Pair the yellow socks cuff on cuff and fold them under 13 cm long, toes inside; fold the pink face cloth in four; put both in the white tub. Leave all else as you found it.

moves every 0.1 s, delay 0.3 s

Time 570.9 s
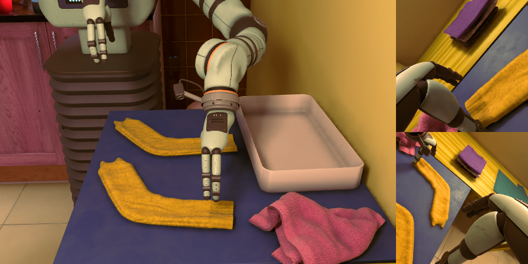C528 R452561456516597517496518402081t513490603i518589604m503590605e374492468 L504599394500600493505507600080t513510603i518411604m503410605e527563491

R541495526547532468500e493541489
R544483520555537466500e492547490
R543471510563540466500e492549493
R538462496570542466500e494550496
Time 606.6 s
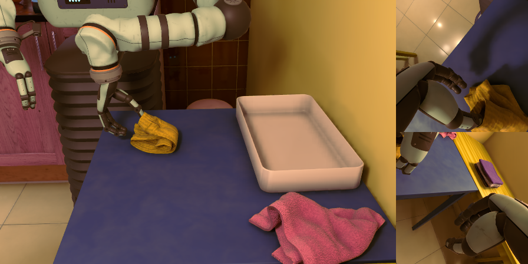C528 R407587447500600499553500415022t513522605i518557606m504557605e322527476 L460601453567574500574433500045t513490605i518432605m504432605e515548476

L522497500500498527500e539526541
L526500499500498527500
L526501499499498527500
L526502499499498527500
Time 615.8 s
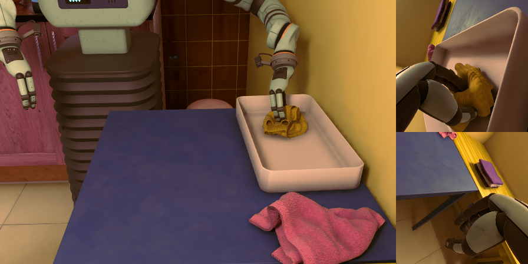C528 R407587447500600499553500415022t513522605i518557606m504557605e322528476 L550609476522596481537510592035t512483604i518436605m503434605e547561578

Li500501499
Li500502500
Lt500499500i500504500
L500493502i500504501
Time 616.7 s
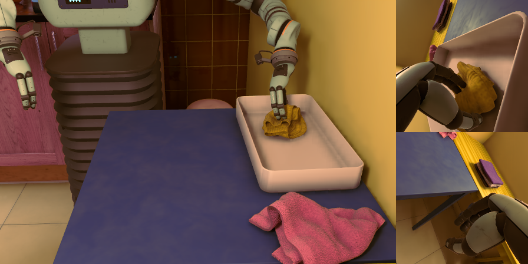C528 R407587447500600499553500415022t513522605i518557606m504557605e322528476 L550606477522596481537510593045t513489604i518431605m503432606e548559578

L486473460500488504500e515496456
L485480454500487505500e513497447
L485488452500486505500e508501443
L485494451499487504500e501507441
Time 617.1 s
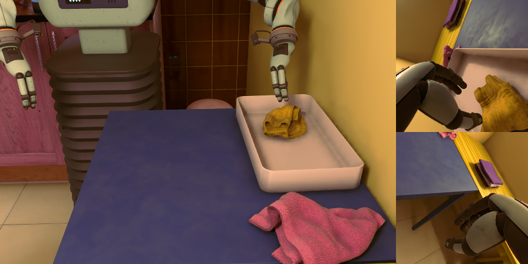C528 R407586447500600499553500415022t513522605i518557606m504557605e322528476 L547591469521596483527511596044t513489604i518432605m503432606e553553571

L485498451499487504500e495513443
L485500451499487504500e488517443
L485501450499487504500e482520443
L485501449499488504500e476519444
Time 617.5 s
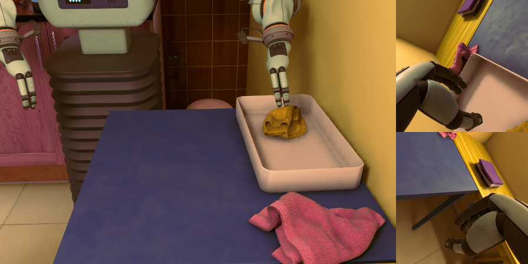C528 R407587447500600499553500415022t513522605i518557606m504557605e322528476 L541586448518598488506511599044t513489604i518432605m503432606e557553547

L485502449499488505500
L484503450499487505500
L484508452500487504500
L485513453500487504500
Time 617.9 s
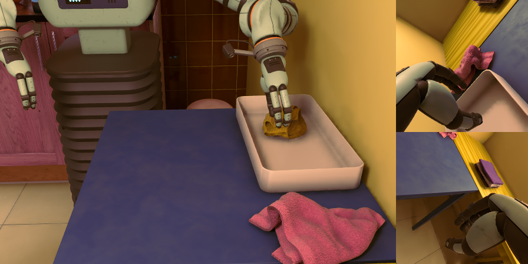C528 R407587447500600499553500415022t513522605i518557606m504557605e322528476 L536587426514599490485512598044t513489604i518432605m503432606e550560522

L487520454499488504500
L488525457499488504500
L490524463499489503500
L492519473499492502500
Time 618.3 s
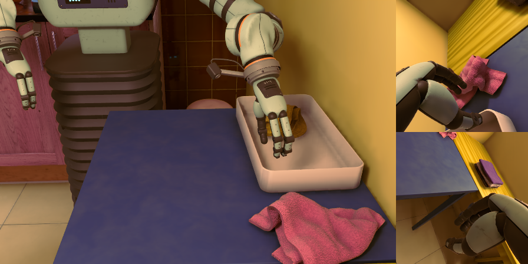C528 R407587447500600499553500415022t513522605i518557606m504557605e322527476 L531591404509599493465509593044t513489604i518432605m503432606e536563500

L494512484499495501500
L497505495
L498501501
L499500502
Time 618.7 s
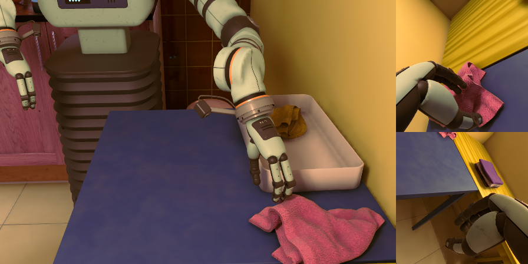C528 R407587447500600499553500415022t513522605i518557606m504557605e322527476 L527600387504600494450507586044t513489604i518432605m503432606e521561485

hold
L499502502500501500500t500495500i500505500m500505500
L498508504500503500500
L498510504500503500500i500505500m500505500
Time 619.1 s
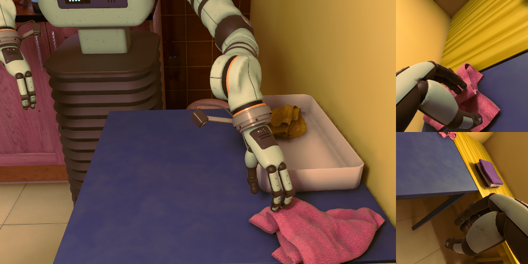C528 R407587447500600499553500415022t513522605i518557606m504557605e322527476 L527602385504600493448508585044t513489604i518432605m503432606e518561483

Lt500496500i500505500m500505500
Lt500496500
L499498502t501492499i500506499m500503499
Lt500499500i500501500m500501500
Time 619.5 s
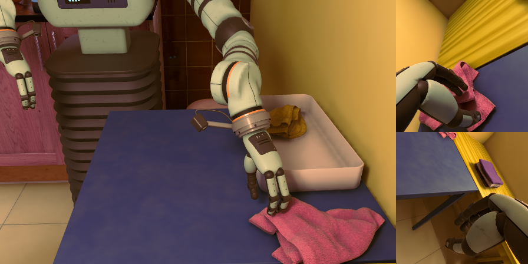C528 R407587447500600499553500415022t513522605i518557606m504557605e322527476 L526605386504600493451508587035t513485604i517437605m503437606e519562484

Lt499500500
Lt499502500
hold
hold
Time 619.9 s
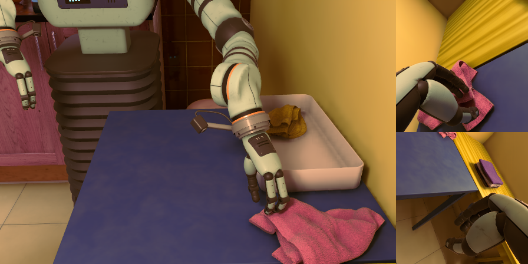C528 R407587447500600499553500415022t513522605i518557606m504557605e322527476 L526606386504600493451508587027t513481604i517441605m504441605e519562484

L499498502
hold
L500498502
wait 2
L499506501
L499514501
L500517502
L500516502
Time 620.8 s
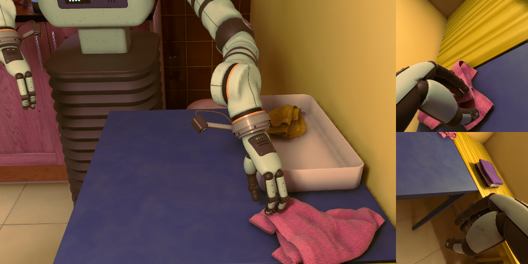C528 R407587447500600499553500415022t513522605i518557606m504557605e322527476 L526606386504600493451508587028t512481604i518441605m504441606e519562484

L500509502
L499504502
hold
hold
